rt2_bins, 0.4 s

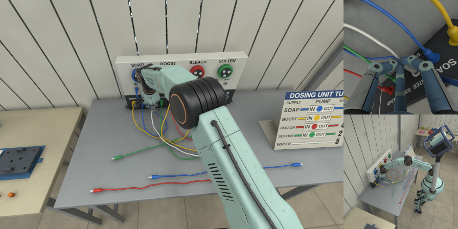R 648 246 63, 21 -1 -98, 96 17 21, 0, tips 0 -8 147, 11 2 147, -5 1 147. Base. Head -6 49. Camera 49 202 676, 66 -7 -75, -10 -99 0

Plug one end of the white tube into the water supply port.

0 135 128 129 128 128 128 204 128 131 126 125 126 124 131 126 124 128 128 128 128 128
